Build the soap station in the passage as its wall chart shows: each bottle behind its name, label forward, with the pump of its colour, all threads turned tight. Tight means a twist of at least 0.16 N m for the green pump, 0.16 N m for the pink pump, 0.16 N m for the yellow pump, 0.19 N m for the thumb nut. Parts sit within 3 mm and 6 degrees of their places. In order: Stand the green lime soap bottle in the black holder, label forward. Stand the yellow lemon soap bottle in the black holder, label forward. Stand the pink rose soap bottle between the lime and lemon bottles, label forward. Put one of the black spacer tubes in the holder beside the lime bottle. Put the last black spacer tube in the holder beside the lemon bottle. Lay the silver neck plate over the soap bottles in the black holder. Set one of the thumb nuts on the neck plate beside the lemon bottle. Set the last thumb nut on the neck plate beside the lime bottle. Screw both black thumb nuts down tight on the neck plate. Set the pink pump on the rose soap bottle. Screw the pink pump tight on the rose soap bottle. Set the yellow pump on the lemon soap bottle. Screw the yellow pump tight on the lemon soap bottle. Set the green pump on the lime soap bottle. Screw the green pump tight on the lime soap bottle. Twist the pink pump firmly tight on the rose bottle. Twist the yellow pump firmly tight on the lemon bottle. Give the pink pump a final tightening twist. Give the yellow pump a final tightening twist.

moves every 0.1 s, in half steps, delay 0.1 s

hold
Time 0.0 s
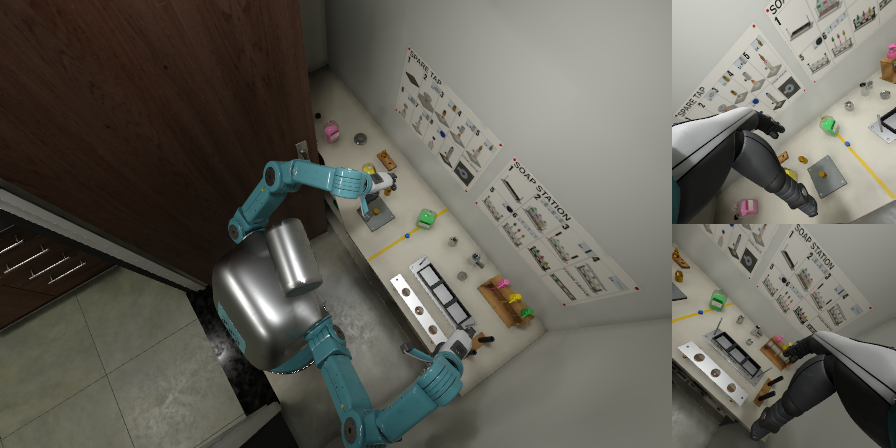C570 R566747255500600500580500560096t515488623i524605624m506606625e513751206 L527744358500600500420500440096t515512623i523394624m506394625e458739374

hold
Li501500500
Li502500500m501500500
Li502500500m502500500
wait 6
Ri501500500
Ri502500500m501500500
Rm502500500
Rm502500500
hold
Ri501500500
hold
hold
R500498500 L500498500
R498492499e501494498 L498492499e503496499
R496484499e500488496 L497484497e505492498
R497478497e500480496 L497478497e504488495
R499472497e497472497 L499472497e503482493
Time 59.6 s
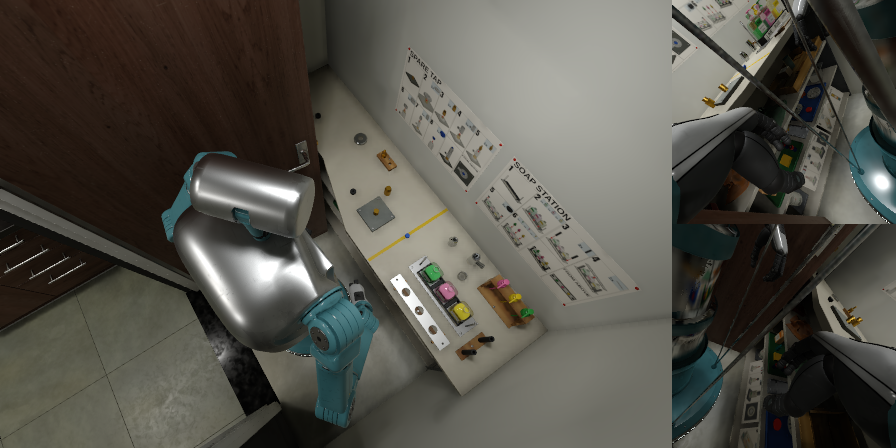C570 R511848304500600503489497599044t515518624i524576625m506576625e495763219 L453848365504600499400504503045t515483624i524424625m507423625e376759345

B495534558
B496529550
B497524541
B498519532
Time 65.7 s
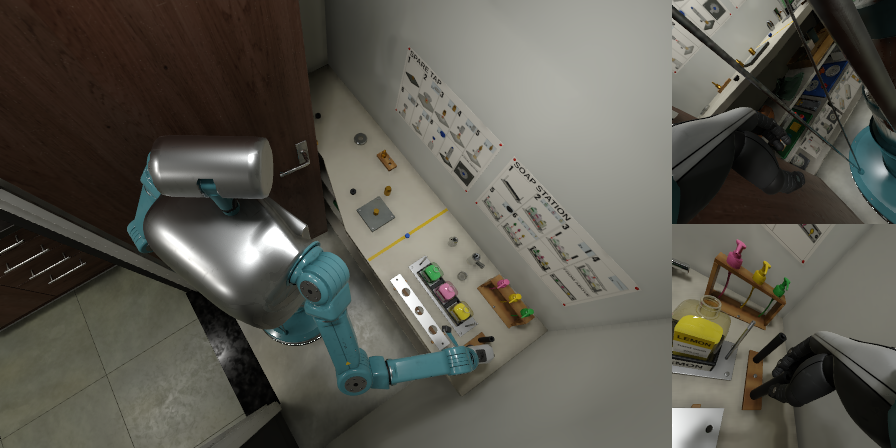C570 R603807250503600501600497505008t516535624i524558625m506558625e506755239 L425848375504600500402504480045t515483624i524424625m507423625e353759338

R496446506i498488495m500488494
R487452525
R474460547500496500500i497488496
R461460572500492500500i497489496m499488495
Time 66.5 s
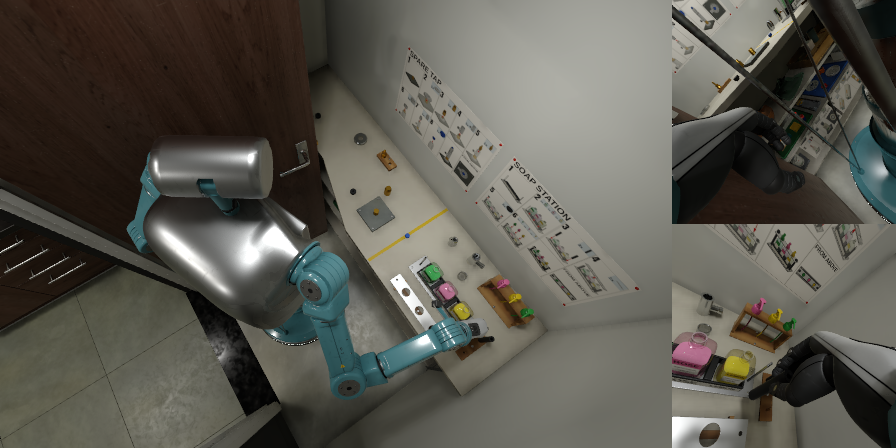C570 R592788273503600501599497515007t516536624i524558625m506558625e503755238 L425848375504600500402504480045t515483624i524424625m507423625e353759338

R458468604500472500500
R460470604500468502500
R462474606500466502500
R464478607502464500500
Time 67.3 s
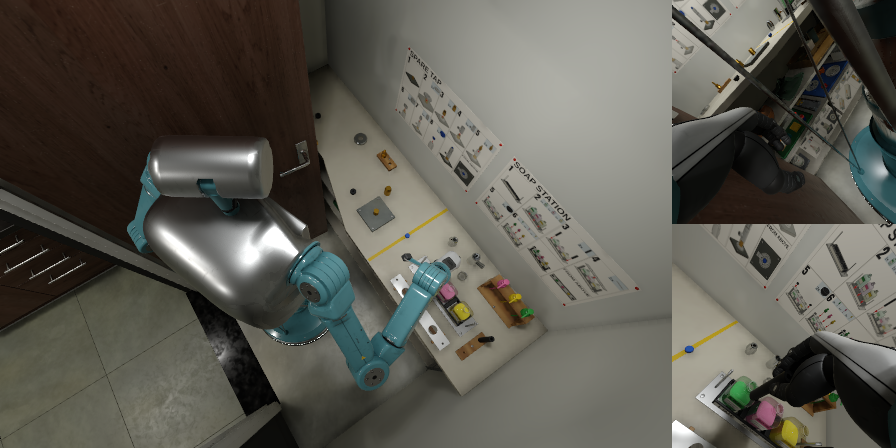C570 R576777318503600501580497560007t516535624i523558625m506558625e520754245 L425848375504600500402504480045t515483624i524424625m507423625e353759338

R488506544502482500500
R493508524502490500500
hold
R500502502500498502500t500519493
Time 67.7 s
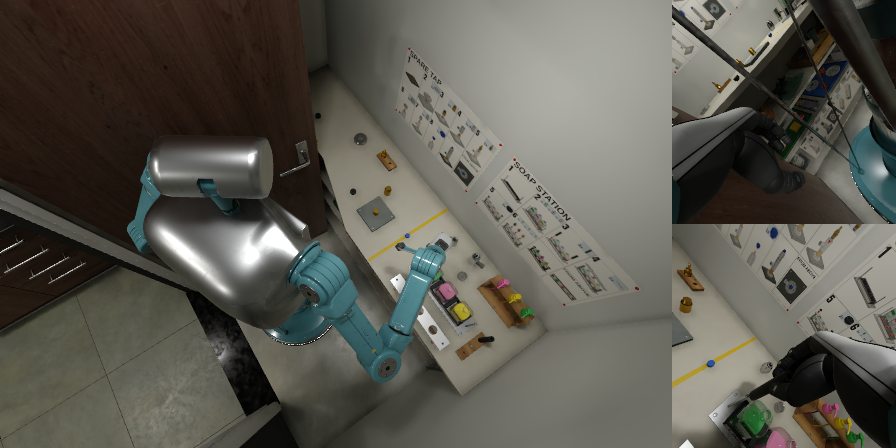C570 R573778327503600502572496569007t516535624i523558625m506558625e523754247 L425848375504600500402504480045t515483624i524424625m507423625e353759338

hold
R500500500500500500500
hold
hold
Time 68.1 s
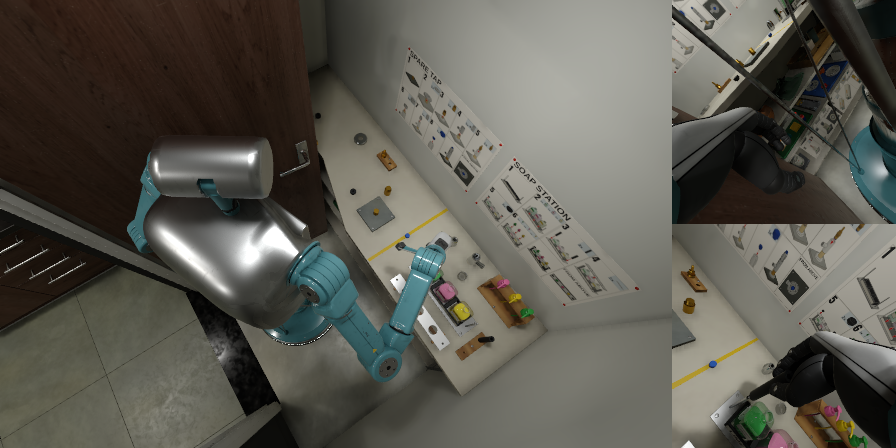C570 R573778327502600502571496570007t515535624i523558625m506558625e523754247 L425848375504600500402504480045t515483624i524424625m507423625e353759338

R500506502
R500512504500500498500
R502516502
R500518500
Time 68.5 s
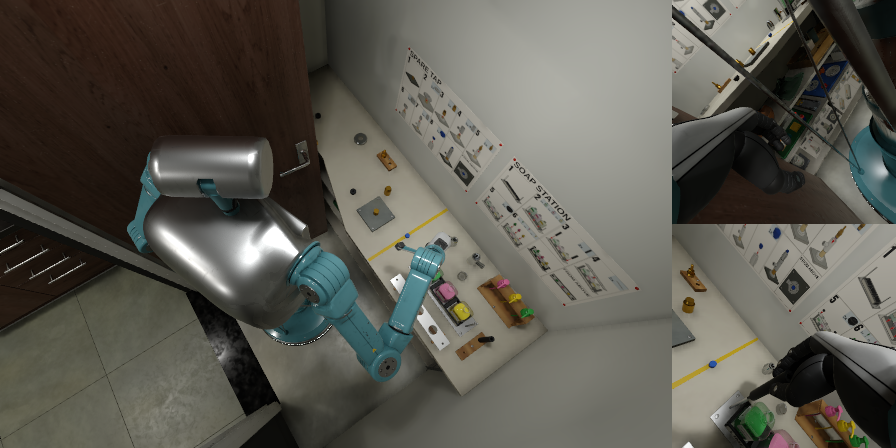C570 R573779327503600502571496570007t515535624i523558625m506558625e523754247 L425848375504600500402504480045t515483624i524424625m507423625e353759338

R500518500
R500516500
hold
hold
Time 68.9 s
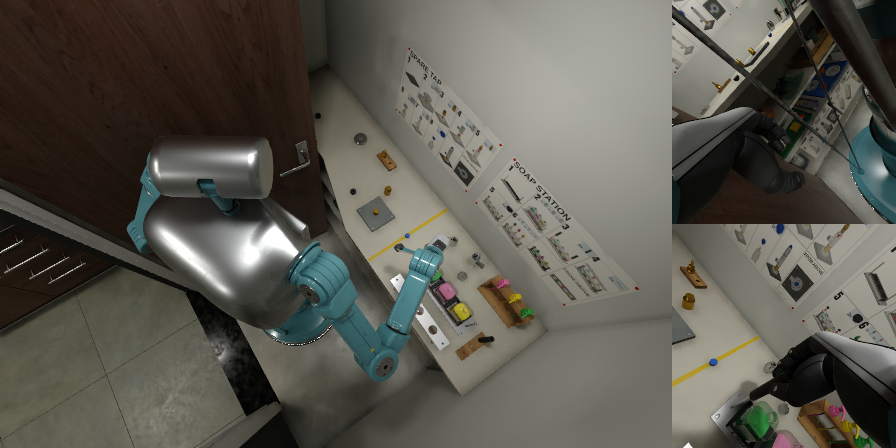C570 R573783327503600503571496570007t515535624i523558625m506558625e521755247 L425848375504600500402504480045t515483624i524424625m507423625e353759338

hold
R500526500
R500554500
R500576500
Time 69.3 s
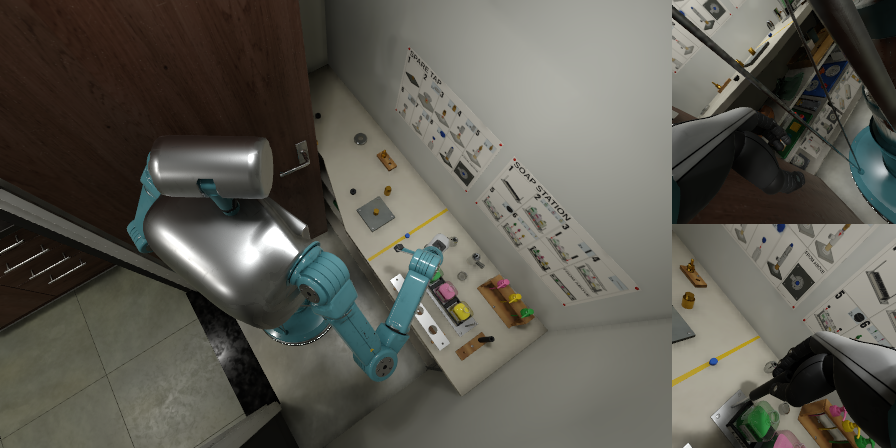C570 R573785327503600502571496570007t515535624i523558625m506558625e520756247 L425848375504600500402504480045t515483624i524424625m507423625e353759338

R500586500
R500582500
R500566500
R500546500
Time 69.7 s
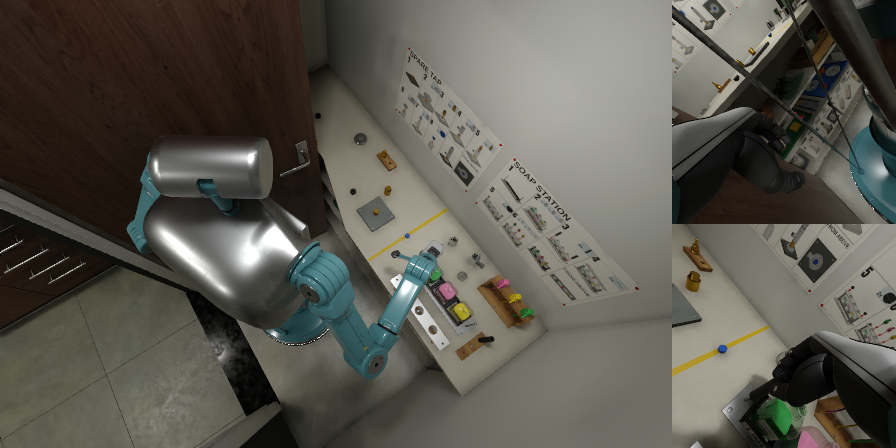C570 R573804327503600502571496570007t515535624i523558625m506558625e513761249 L425848375504600500402504480045t515483624i524424625m507423625e352759338

R500530500
R500516500
hold
hold
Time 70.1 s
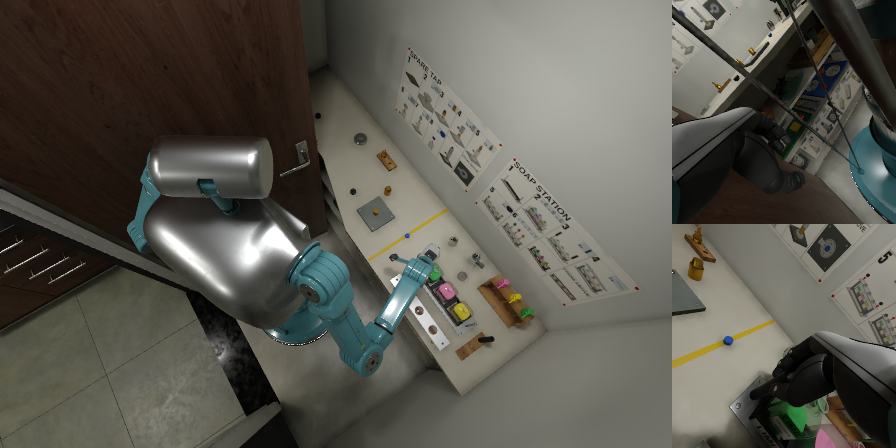C570 R573810327503600503571496570007t515535624i523558625m506558625e512761250 L425848375504600500402504480045t515483624i524424625m507423625e353759338

hold
R502498500t500510497i499495499m500495498
R502496500t500501500i500499500m500499500
Rt500499500i500501500m500501500
Rt500499500i500502500m500502500
Rt500499499i500502499m500502499
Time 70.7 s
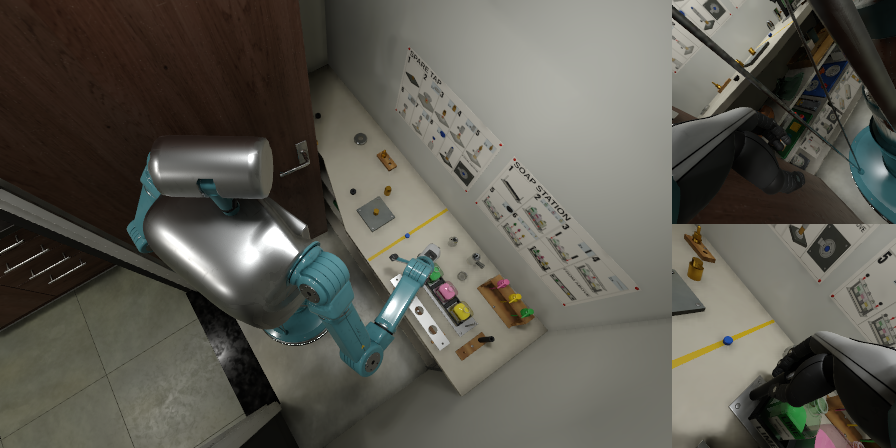C570 R573809327503600502571496570010t515533625i524559626m506559626e512761250 L425848375504600500402504480045t515483624i524424625m507423625e353759338

R500496500t500498500i500503500m500503500
R500478500t500492500i500509500m500508500
R500460500t500486500i500514500m500513500
R502454496500502500500t500485500i500515500m501515500
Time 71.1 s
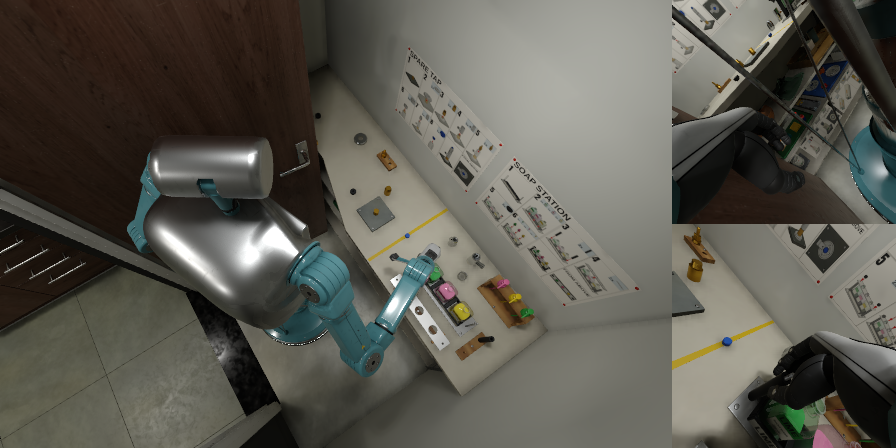C570 R573806327504600503572496570022t515528625i524565625m506565625e514760249 L425848375504600500402504480045t515483624i524424625m507423625e353759338

R507458486500506500500
R523470463500518500500
R538484439500528502500m500502500
R553492416500534502500
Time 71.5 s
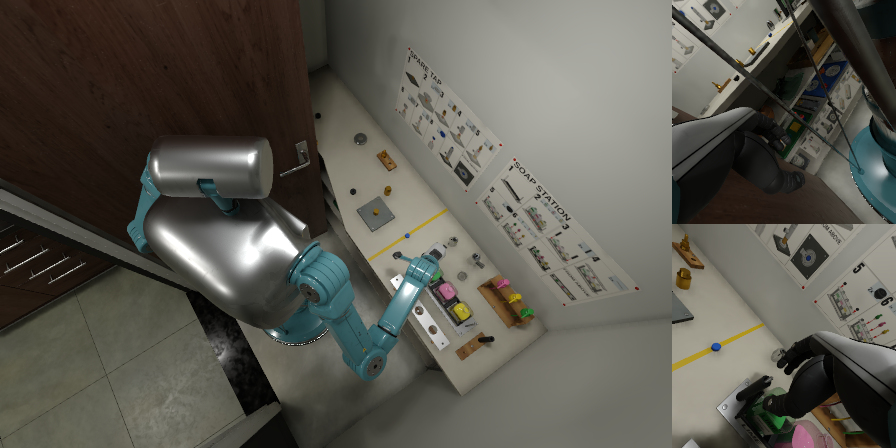C570 R576798322504600502578496563047t515516624i524578625m507578625e513759246 L425848375504600500402504480045t515483624i524424625m507423625e352759338

R562494402500538500500
R566494397500538500500
R568496399500534500500
R570498399498532500500
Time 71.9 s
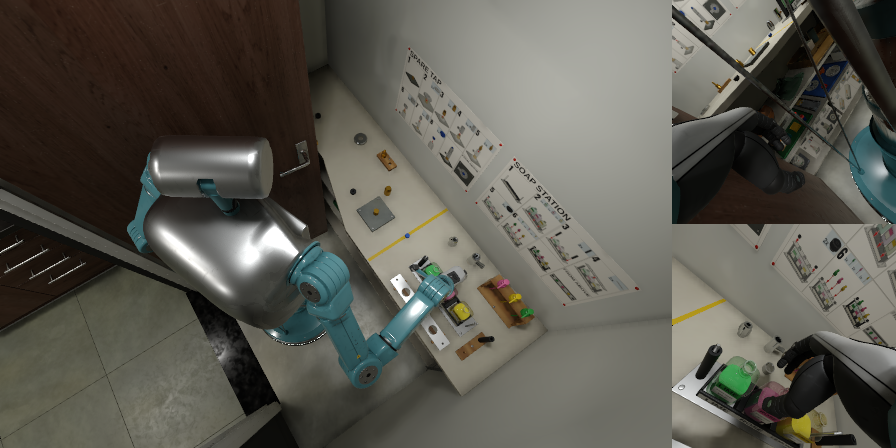C570 R588797304503600502590496543048t515515624i524578625m506578625e511757243 L425848375504600500402504480045t515483624i524424625m507423625e352759338

R572498399498530500500
R572498401500528500500
R572500403500526500500
R572504405498524498500
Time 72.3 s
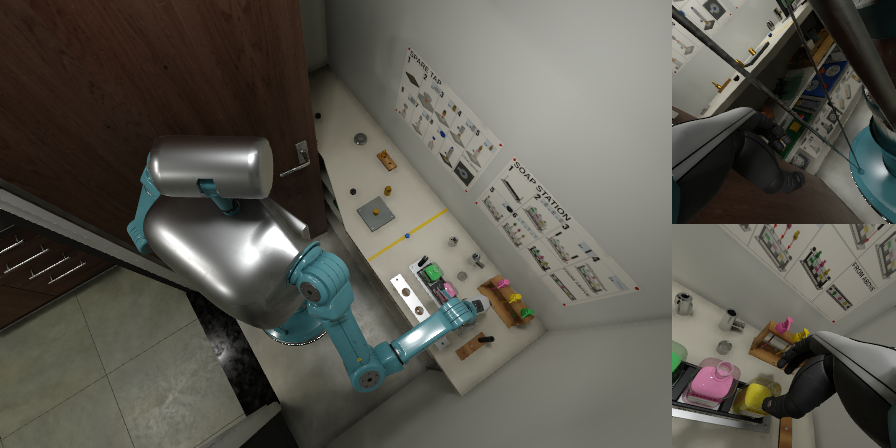C570 R603797282503600502598497522048t515515624i524578625m506578625e514754242 L425848375504600500402504480045t515483624i524424625m507423625e352759338

R569506409498522498500
R553508430498516498500
R534510455498510500500
R517508477
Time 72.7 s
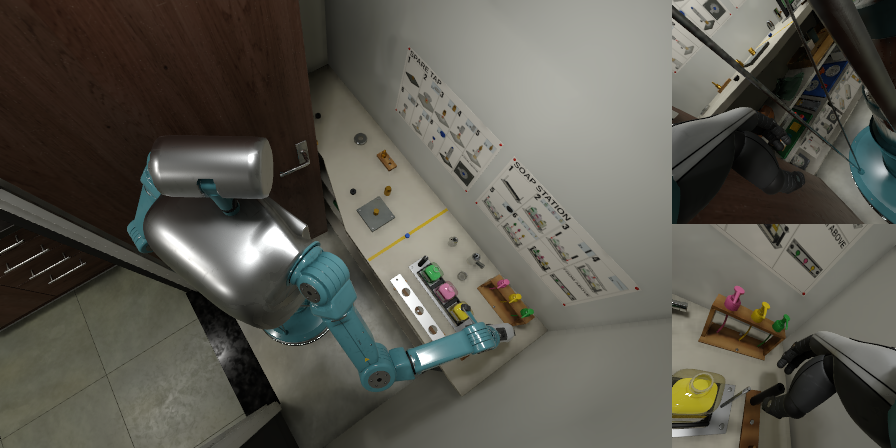C570 R617798263503600501600497506048t515515624i524578625m506578625e521751242 L425848375504600500402504480045t515483624i524424625m507423625e352759338

R508504490500502498500
R502502496
hold
hold
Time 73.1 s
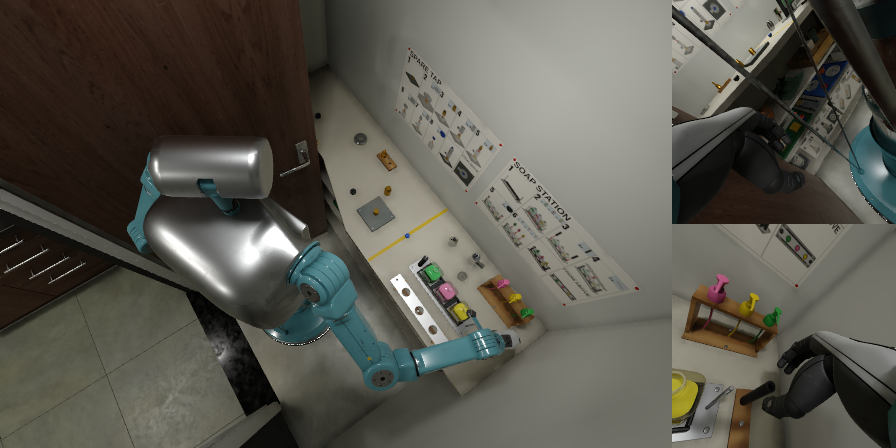C570 R619799260504600501600496504048t515515624i524578625m506578625e523750243 L425848375504600500402504480045t515483624i524424625m507423625e352759338

hold
hold
R500522500t500506500i500495500m500495500
R498542500
R500550502i500495500m500495500
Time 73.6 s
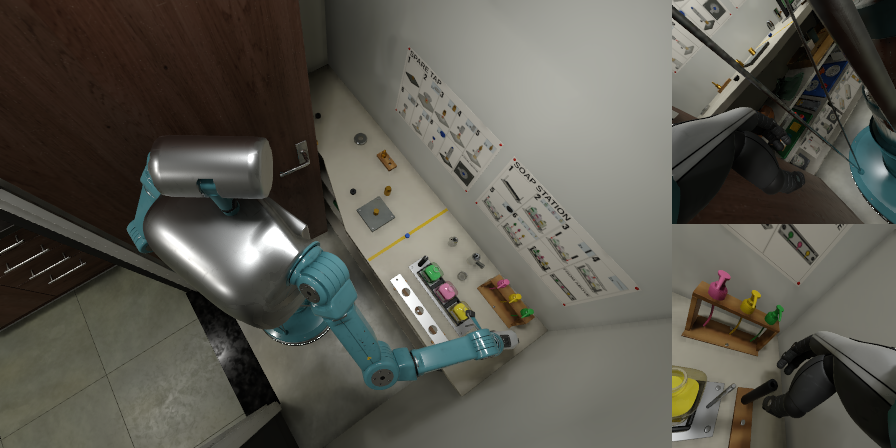C570 R619802260504600500600496504043t515518625i524575625m506576625e523751243 L425848375504600500402504480045t515483624i524424625m507423625e353759338

R500544502t500505500i500495500m500495500
R500528500i500495500m500495500
Rt500504500i500495500m500495500
Rt500504500i500495500m500495500
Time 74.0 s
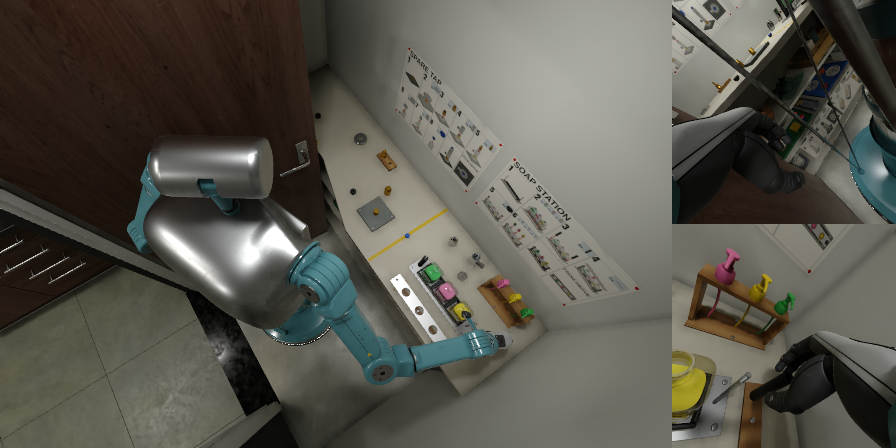C570 R619810260504600500600496504030t516524625i524568625m506569625e523753246 L425848375504600500402504480045t515483624i524424625m507423625e353759338

Rt500505500i500495500m500495500
Rt499505500i500495500m500495500
Rt499505500i500495500m500495500
Rt500505500i500495500m500495500
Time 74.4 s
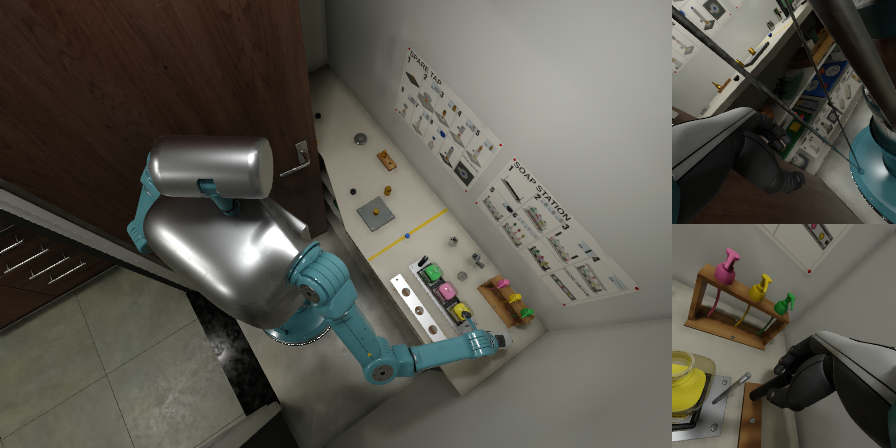C570 R619810260504600500600496504020t515528625i524563625m506564625e523753246 L425848375504600500402504480045t515483624i524424625m507423625e353759338

Rt500505500i500495500m500495500
Rt500505500i500495500m500495500
R500496500t500502500i500499500m500499500
R500478500t501513496i499495498m500495498
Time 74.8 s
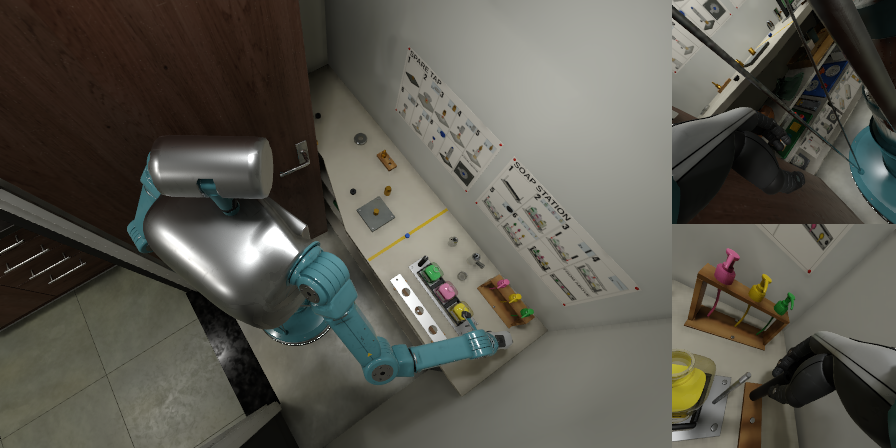C570 R619809260504600500600496504011t515532625i524558626m506559626e523753246 L425848375504600500402504480045t515483624i524424625m507423625e353759338

R500458500t502523491i498490496m499491495
R500446500t503524490i498489495m499490494
R498438502500498500500t502522491i498487495m499488494
R495424514500492500500t502521492e503472474
